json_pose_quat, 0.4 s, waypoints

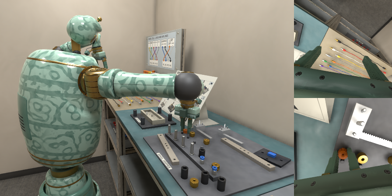R 479 -348 22, 0 0 -100, 17 -98 0, 23. L 378 298 273, 21 0 -98, -1 100 0, 110. Base. Camera -214 -864 388, 63 74 -24, 76 -65 0
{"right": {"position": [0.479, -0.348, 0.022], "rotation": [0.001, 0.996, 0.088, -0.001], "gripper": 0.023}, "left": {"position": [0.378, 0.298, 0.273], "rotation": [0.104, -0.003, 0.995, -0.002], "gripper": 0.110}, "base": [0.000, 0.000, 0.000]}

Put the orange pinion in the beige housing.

{"right": {"position": [0.479, -0.346, 0.038], "rotation": [0.001, 0.996, 0.087, 0.000], "gripper": 0.000}, "left": {"position": [0.379, 0.299, 0.273]}}
